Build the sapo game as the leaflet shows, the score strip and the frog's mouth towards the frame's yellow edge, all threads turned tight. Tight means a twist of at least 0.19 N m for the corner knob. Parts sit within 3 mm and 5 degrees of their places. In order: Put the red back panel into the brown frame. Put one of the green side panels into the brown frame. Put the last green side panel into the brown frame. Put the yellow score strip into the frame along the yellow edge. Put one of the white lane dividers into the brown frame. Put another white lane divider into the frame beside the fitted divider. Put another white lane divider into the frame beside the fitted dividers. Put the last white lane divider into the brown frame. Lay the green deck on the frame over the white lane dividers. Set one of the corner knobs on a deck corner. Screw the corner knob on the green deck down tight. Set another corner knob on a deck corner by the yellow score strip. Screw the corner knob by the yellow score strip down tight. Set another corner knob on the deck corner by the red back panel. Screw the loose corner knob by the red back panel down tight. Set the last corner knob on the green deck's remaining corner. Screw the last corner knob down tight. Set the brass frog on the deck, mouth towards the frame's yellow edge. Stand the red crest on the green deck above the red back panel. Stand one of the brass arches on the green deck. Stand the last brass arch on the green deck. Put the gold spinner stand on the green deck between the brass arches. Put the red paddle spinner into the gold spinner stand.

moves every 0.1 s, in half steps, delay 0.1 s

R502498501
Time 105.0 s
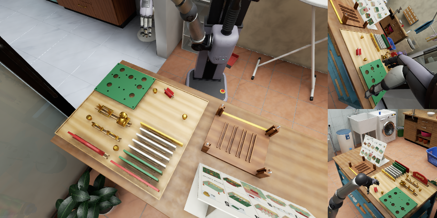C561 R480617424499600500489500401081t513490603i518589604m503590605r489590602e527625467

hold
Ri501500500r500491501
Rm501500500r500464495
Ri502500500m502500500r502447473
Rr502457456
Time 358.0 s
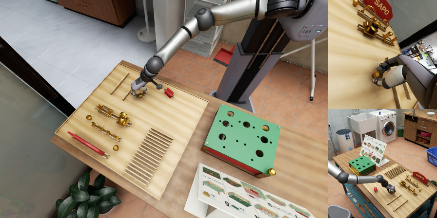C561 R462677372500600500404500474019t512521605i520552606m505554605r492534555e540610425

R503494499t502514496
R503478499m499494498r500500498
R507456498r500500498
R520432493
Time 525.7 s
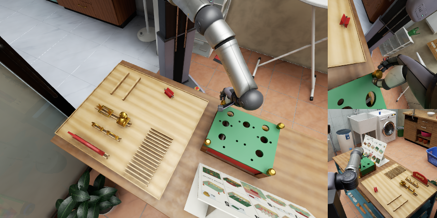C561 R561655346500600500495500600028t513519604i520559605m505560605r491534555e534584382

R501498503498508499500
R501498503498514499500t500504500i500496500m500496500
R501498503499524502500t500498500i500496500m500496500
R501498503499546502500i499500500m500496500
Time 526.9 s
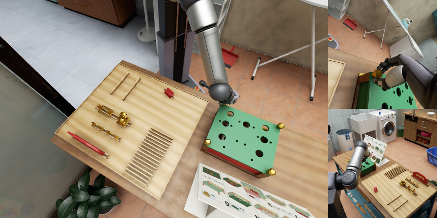C561 R561656345500600500592500540019t512522604i521554605m505553604r491534552e519563381

R499496502500652500500r500500498
R498498506501644503500t502511497r500501498
R496498509503634503500e367536489
R497498507503632503500t503512497m500499500r500501498e384562485
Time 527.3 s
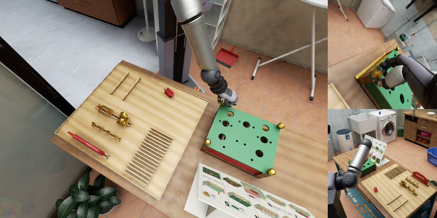C561 R561656344501600499592499462019t512521604i520553605m505552604r491535550e507554383

R498496506501638503500
R497494503497646501500t506510498m500496499r500501498
R499494504496650500500
R499496502496650500500
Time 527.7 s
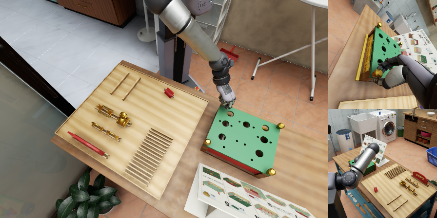C561 R560656345499600502542502409019t512523604i521555605m506554605r491536547e494562381

R501496503497650501500e595524488
R501496503497652503500
R501496503499652504500
R503496503499652504500
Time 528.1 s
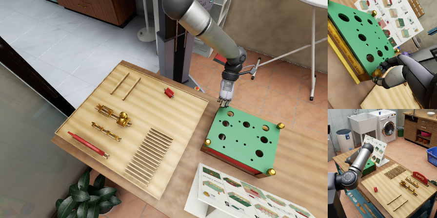C561 R560655345501600501463501407019t514522604i521554605m506552605r491536547e507566379

R503498503499652502500
R503498503499652502500
R503498503499652502500
R504496501499652502500t502512497i498495499m499499499
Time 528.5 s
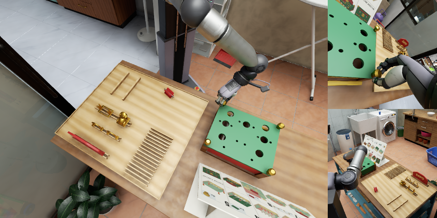C561 R560655346500600501407501463019t513521605i521554605m506552604r491536547e520573379

R504498501499652502500
R502498501499624502500
R502498501500580500500
hold
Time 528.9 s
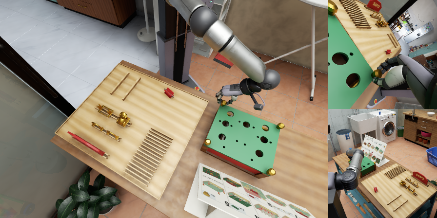C561 R561655346500600501407500537019t513522604i519554605m505552604r491536547e529583380

hold
R499498502
Rt503507498i500495499m501500500
Ri500496499
R499496502498490499500t501503499i500498499
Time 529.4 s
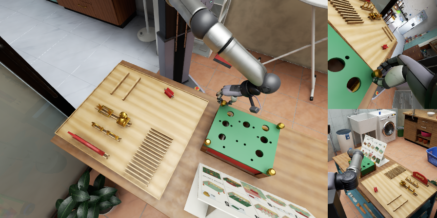C561 R561656346500600501411500546019t513522604i520554605m505553604r491536547e530585381

R497498501498474499500t499500500i499500500m499500500
R498498499498442499500t500499500i499502500m499501500
R497498501500406500500t500498500i500503500m499503500
R499498502500376500500t500497500i500504500m500504500
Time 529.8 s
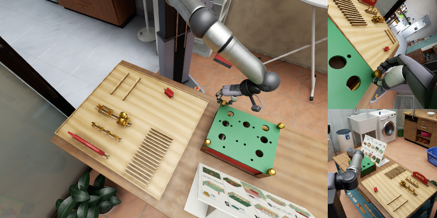C561 R560655346501600500407501536022t513520604i519555606m505553605r491536547e529584380

R499498502500360500500
R499496502500354500500t500499500i500502500m500502500r500499501
R499496502500352500500t500501500m500502500r500499504
R501498503500352500500r500498505
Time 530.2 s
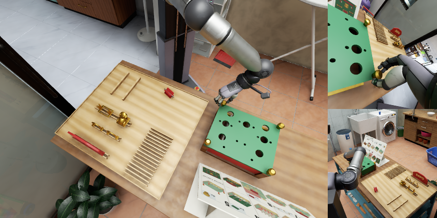C561 R560655345500600500405500468028t513518604i519559606m504557605r491536547e523575379

R502498505500350500500m501502501r500499505
R502498505500350500500
R502498505501350498500e396474502
R502498505501352498500
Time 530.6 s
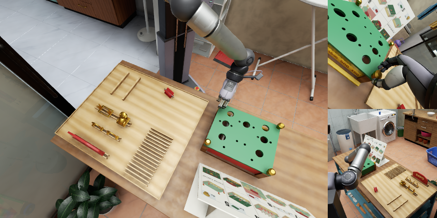C561 R560655345500600500457500410029t513518605i519559605m505559605r491534553e511566379

R502498505501352498500
R502498505499352497500r500500501
R502498505501352498500
R504500506499354497500r500500502
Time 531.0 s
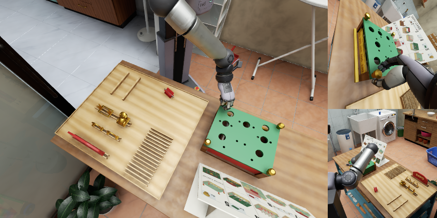C561 R561655345499600501525501403029t513519604i519559605m505560605r491534553e495563380

R503498499497358497500
R504494495498360495500
R502490494497360497500
R500490500501356498500
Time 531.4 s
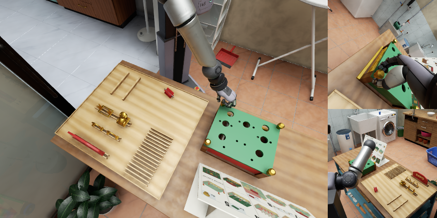C561 R561657345499600500591500458028t513519604i519559605m505560606r491534555e503555383

R498494506502352501500
R497498507502350501500e567572483
R497498507501350503500e570584484
R497498507501352503500e573592490
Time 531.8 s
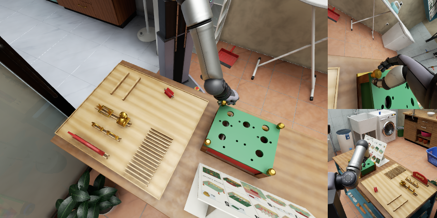C561 R561655345500600499594500534029t513519604i519559605m505560606r491534555e516560382

R497498507501352503500e572598496
R498498506502352501500e575604506
R498498506502352501500
R500498504502372501500
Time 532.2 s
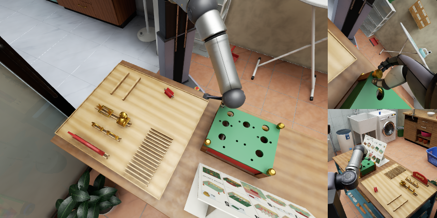C561 R561655345500600499540501591029t513519604i519559605m505560606r491534555e527574381

R500496504502414501500
R500496504
hold
hold
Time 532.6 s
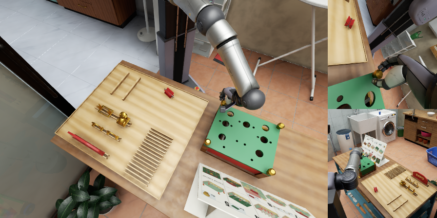C561 R561655345500600500486500599029t513519604i519559605m505560606r491534555e535584383

R501498503
hold
R501498503500502500500t500505500i500495500m500494500
R501498503500506500500
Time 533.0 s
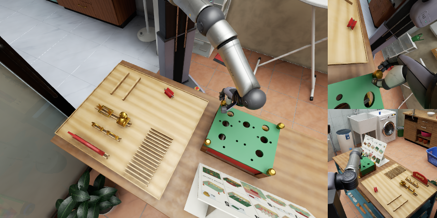C561 R561655346500600500484500599028t513519604i519559605m505559606r491534555e536585383

R501498503498510499500t500505500i500495500m500494500
R501498503498518499500t500499500i500494500m500499500
R501498503500532500500t500501499i500499499m500498499
R501498503500554500500t500506498i500498499m500496498r500500499
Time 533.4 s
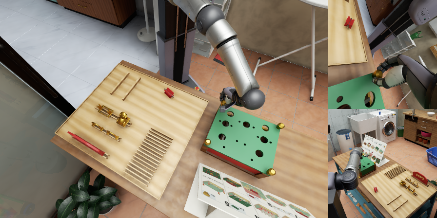C561 R561655346500600500490500599022t513521605i520554606m505555606r491534555e535584383

R501498503500580500500t501511498i500497499m500495498r500500497
R501498503500606500500t501509498
R501496503500626500500i499496499
R503496503502636501500r500500498
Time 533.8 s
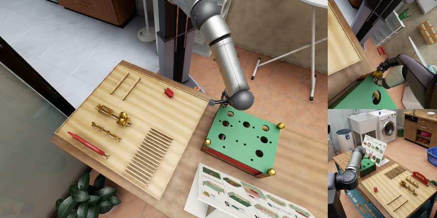C561 R561656345500600499532501595019t512523604i520554605m506554605r491534553e530578381

R503496503502642501500r500500498e435406507
R503496503502642501500t502510498i499496499m499495498r500500498
R501496503500644500500t502511498i499495499m499494498r500500498
R501496503500644500500t501512497r500501498
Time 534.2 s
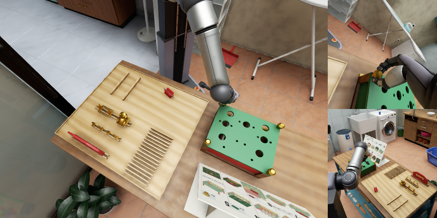C561 R561656345500600500588500547019t513522604i520553605m505554605r491534550e519564381

R501498503499642502500t501513497m500496499r500501498
R502498501501638503500t501512497r500501498
R500500504501632503500r500501498
R500500504501630503500e373554485
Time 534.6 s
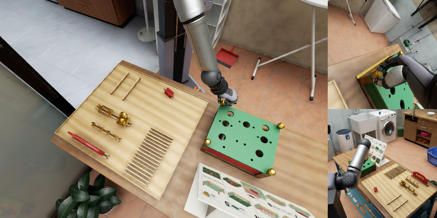C561 R561656345500600500596500473019t513521605i520553605m505553605r491536548e509554383

R499498504501632503500
R497496501501636503500t503513497m500496498
R498496499497640501500
R498496499497642501500
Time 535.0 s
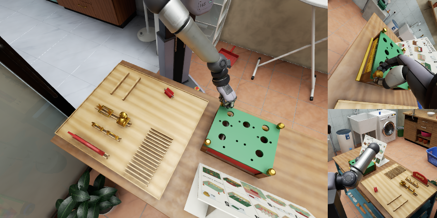C561 R561656345499600502555502416019t511523604i520553606m505555605r491536547e493562381

R498496499496644500500e579522486
R498496499497644501500
R497498501497644501500
R499496502499642504500
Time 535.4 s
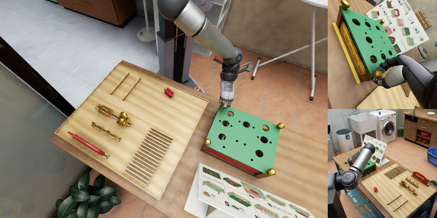C561 R561656345501600501481501402019t513523604i520554606m505554605r491536547e503566379

R499496502499642504500
R499496504499642502500
R499496504499642502500
R499496504499642502500
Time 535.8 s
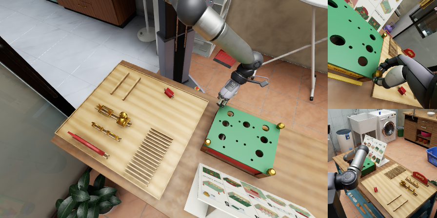C561 R561656345501600500418501442019t513522605i520553606m505554605r491536547e517571378

R499498504499642502500
R500498504499642502500
R500496504500634500500
R500496504502596501500
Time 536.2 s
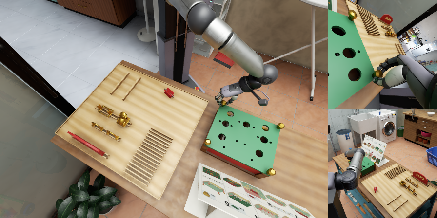C561 R561656345500600500401500515019t513522605i520553606m505554605r491536547e527580380

R500496504500554500500
R500496504500522500500
Rt502508498i499496498m500496499
hold
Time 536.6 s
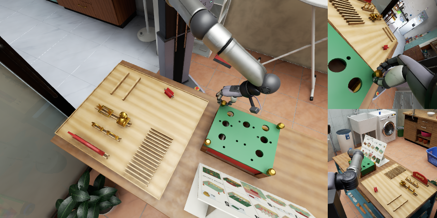C561 R561656345500600500411500546019t513522605i520553606m505554605r491536547e530586380

hold
hold
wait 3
R500494504500484500500t500506498i500497499m500498499
R500494504500462500500t500502500i500499500m500499500
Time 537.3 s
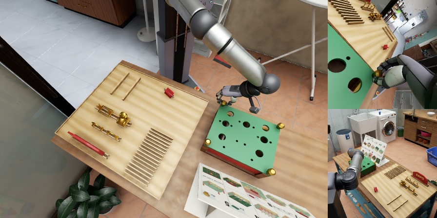C561 R561656345501600500411500546019t513522605i520554605m505554606r491536547e530586380

R499496502500426500500t500499500i500501500m500501500
R499496502498394499500t500498500i500502500m500502500
R499496502498372499500t499497500i500503500m500504500
R501498503500360500500i500503500
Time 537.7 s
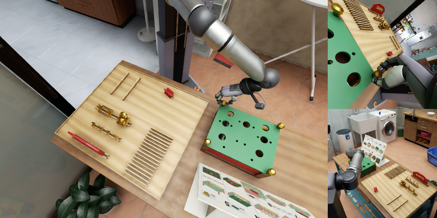C561 R560655345501600500402501517023t514520605i520555605m505555606r491536547e527581380

R501498503500356500500
R501498503500354500500i500502500m500502500r500499503
R502498505500354500500t499500500r500499504e416454495
R502498505500354500500t499501500r500499504
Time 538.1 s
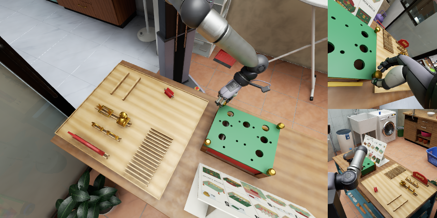C561 R561655345500600500417500445028t513518605i520558605m505559606r491536548e519572379

R502498505500354500500r500499504
R504498506500354500500r500499504
R503498508500354500500
R503498508501354498500
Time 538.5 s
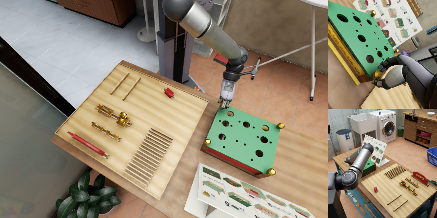C561 R561655345500600501480500402028t513519605i520559605m505560606r491534553e505566378

R502498505501354498500
R502498505501356498500
R502500505499362497500i500501500r500500501
R502498501497370497500
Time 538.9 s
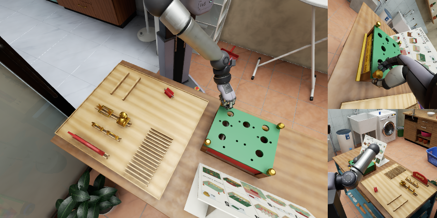C561 R561656346499600502555502417028t513519605i520559605m505560606r491534554e493563380

R502492494498372495500
R500488494498368495500
R501488498499360497500
R498494506502356501500
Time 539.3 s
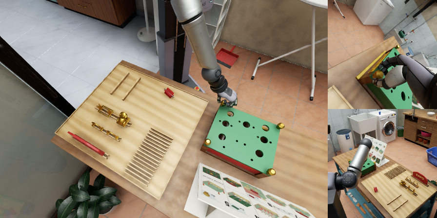C561 R562656345500600499596500473029t513519605i520560605m505560606r491534555e509554384

R495498507501354503500
R497500507501354503500e564580484
R497500507501354503500
R498498506502354501500
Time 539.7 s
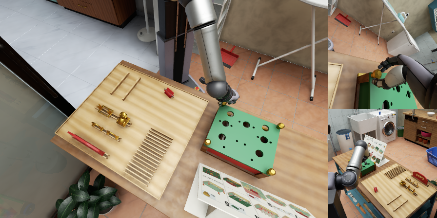C561 R561655345500600498587500549029t513519605i520560605m505560606r491534555e519562382

R498498506502356501500
R499498504502356501500
R499498504502384501500
R500496504502424501500
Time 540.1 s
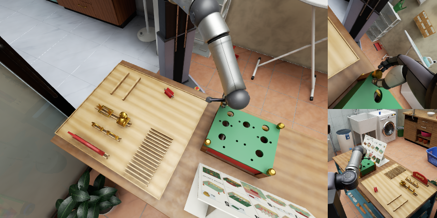C561 R561655345501600499527501596029t513519605i520560605m505560606r491534555e530577381

hold
hold
hold
hold
